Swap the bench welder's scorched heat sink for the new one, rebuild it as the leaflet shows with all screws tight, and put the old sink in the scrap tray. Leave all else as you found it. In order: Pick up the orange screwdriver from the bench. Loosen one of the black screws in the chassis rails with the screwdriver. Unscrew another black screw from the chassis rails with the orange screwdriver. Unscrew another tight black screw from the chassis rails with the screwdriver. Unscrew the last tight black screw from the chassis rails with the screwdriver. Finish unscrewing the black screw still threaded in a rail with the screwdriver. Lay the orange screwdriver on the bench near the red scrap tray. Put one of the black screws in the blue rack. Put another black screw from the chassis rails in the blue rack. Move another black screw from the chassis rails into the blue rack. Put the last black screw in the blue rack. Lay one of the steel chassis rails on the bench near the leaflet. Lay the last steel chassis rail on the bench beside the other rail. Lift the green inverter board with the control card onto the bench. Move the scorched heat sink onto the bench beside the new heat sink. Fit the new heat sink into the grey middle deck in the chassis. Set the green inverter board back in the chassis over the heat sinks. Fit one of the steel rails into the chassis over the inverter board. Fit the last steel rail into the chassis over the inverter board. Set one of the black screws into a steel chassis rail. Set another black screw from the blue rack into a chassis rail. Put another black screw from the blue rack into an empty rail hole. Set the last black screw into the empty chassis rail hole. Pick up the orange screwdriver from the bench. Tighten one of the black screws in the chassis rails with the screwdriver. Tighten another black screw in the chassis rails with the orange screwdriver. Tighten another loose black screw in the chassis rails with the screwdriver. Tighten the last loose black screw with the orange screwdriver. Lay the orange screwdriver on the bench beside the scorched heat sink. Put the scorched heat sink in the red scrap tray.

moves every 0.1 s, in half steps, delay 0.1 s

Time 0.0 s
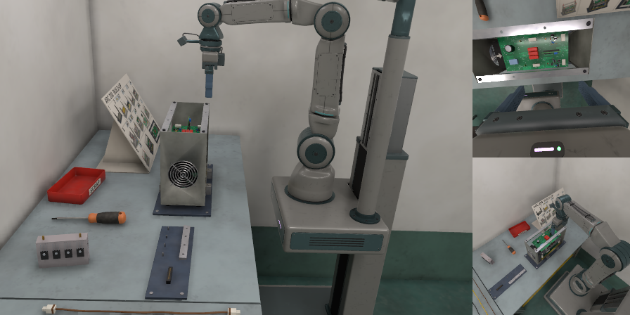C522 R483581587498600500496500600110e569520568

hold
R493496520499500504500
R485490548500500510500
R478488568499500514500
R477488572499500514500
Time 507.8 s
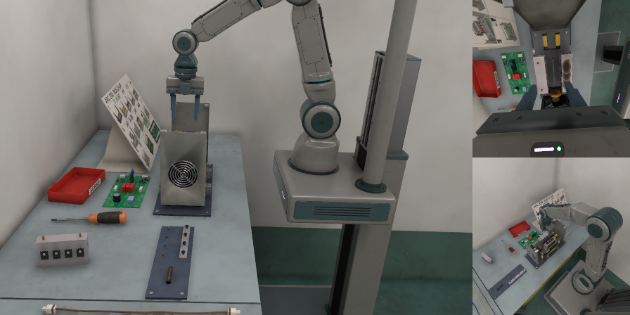C522 R470599574499600502600500504063e547498569

R528508503501500498497
R520510500
R520510500
hold
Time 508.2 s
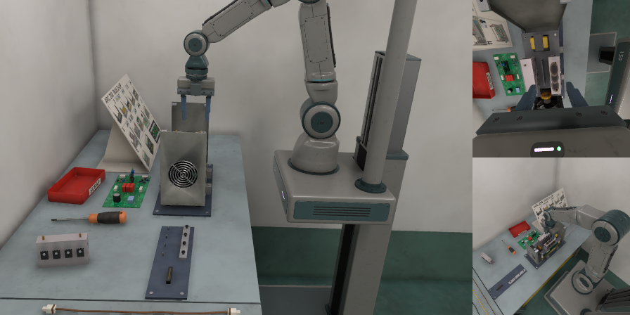C522 R474601574500600502600500504060e550497569

hold
hold
hold
hold
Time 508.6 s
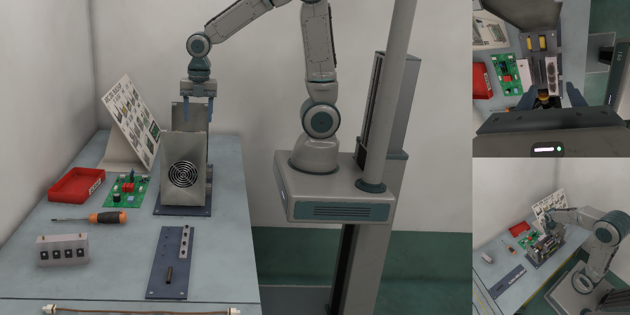C522 R475601574500600502600500504060e550497569

R500500500
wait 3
R503516500500500500503
R504532501500500500497
R504540501
R504538501
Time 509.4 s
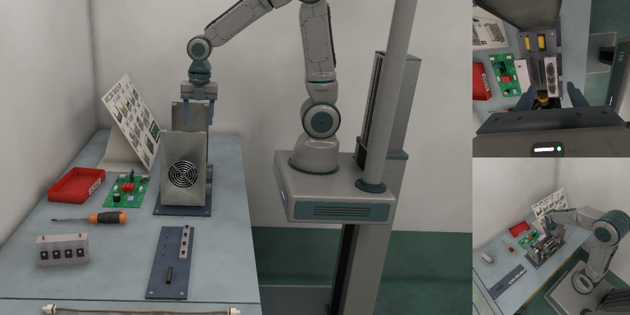C522 R476606574500600503600500504057e548497569

R503538500
R503536500499500502497
R502532501499500502507
R500526503500500500500
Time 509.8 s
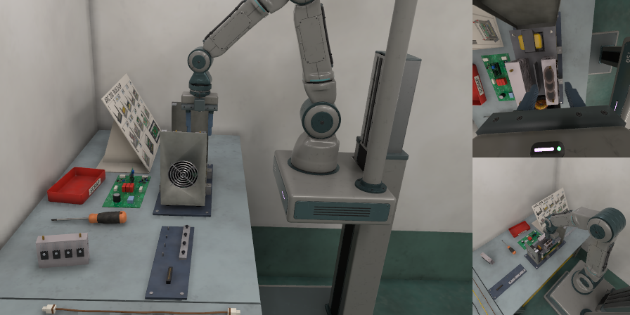C522 R477614574500600502600500504054e543498570

R499522502
R497520500
R500520500
R500518500500500500503
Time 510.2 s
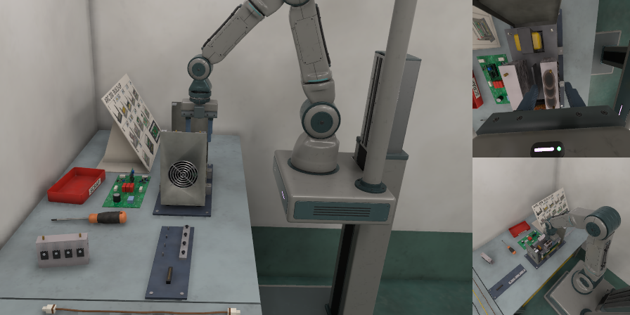C522 R476619574500600502600500504054e540500570

R500510500
R500504500500500500495
hold
R500500500500500500492
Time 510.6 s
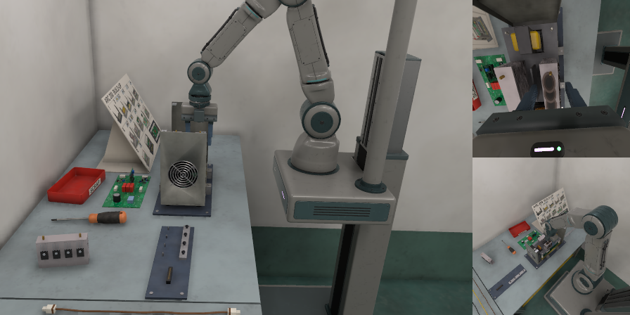C522 R476621574500600502600500504052e538500570

hold
R500498500500500500492
R500500500
R500500500500500500492
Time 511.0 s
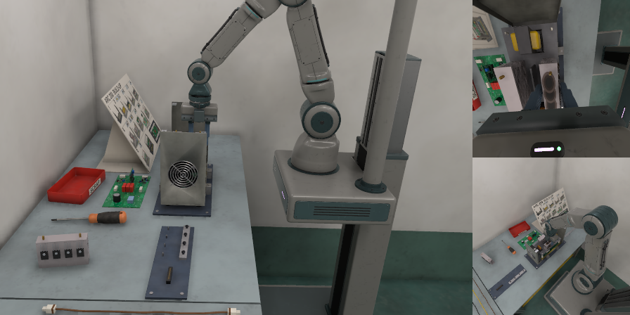C522 R476621574500600502600500504036e538500570

hold
R500500500500500500492
hold
hold
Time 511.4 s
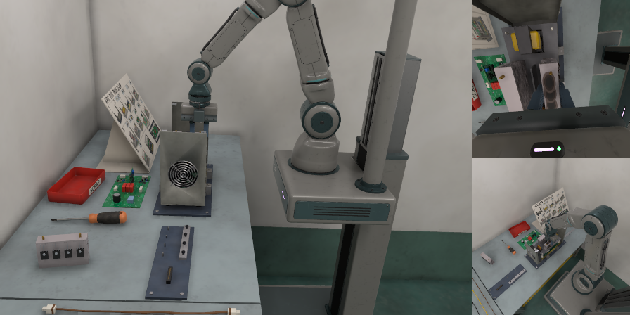C522 R476621574500600502600500504029e538500570

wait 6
R500498500
R500496500
R500494500
R500494500
R500494500
R500494500
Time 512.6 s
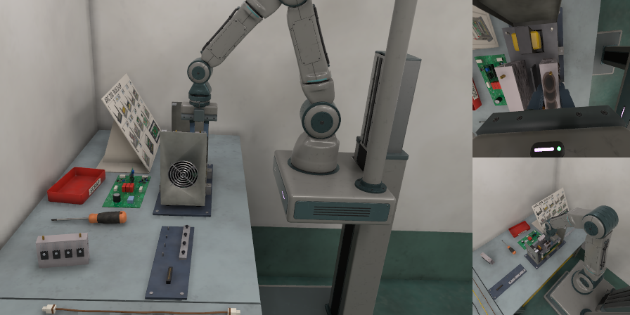C522 R476620574500600502600500504029e539500570

hold
hold
hold
R500494500
R500492500
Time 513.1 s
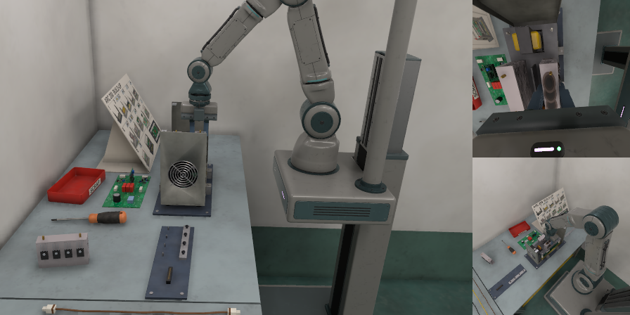C522 R476619574500600502600500504029e539500570

R501490498
R501488498
R500490500
R500492500
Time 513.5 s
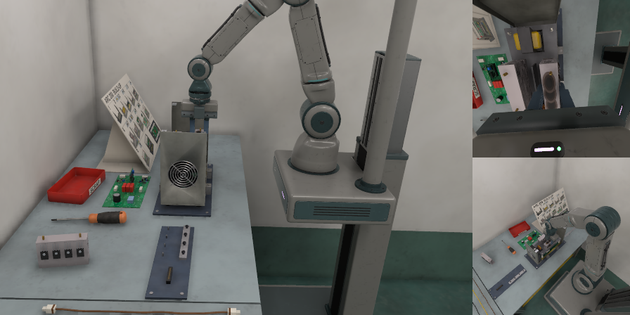C522 R476618574500600502600500504029e541499570

R500492500
R500488500
R500478500
R500466500
